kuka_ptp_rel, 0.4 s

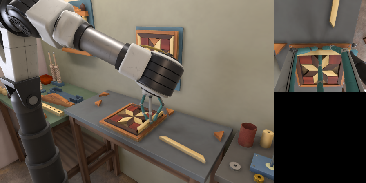R joints 33 64 -61 121 58 -82 -96, 424 -317 48, 0 0 -100, -86 51 0, 24, tips 0 -17 198, 15 7 198, -19 11 200. Torso joints 495. Base. Camera -253 -787 563, 71 58 -40, 62 -78 -4

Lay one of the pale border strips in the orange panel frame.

PTP_REL {A1 -0.49, A2 -0.25, A3 -0.30, A4 -0.58, A5 -0.62, A6 0.65, A7 -0.14}
GRIP(9.1)
